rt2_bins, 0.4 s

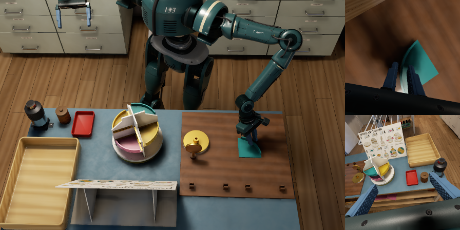R 358 -260 406, 66 51 -56, 60 -80 -2, 110. L 228 557 40, 9 37 -92, 97 -23 0, 20. Base. Camera 1139 787 1527, -46 -33 -82, -56 83 -2

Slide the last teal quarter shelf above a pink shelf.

0 128 128 128 128 128 128 0 129 131 118 128 128 128 208 128 128 128
